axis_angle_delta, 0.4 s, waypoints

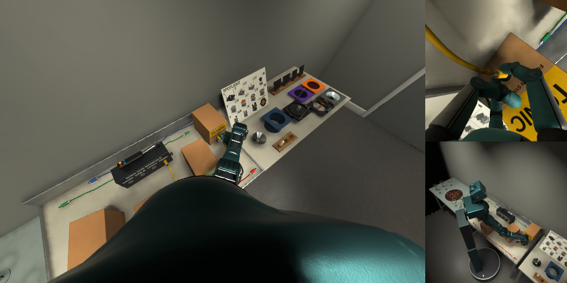R 570 -168 901, 56 40 -73, 59 42 69, 24, tips 0 29 107, 15 9 154, -13 8 152. Base. Camera 98 -13 1706, 50 -11 -86, -20 -98 0

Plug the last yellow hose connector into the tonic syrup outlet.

position: -0.5 -0.1 0.0; rotation: 0.17 0.86 0.48 0.3; gripper: 4.3; thumb: 0.0 0.0 0.1; index: 1.2 0.7 -0.2; middle: -1.3 0.7 -0.2
base: 0.0 0.0 0.0
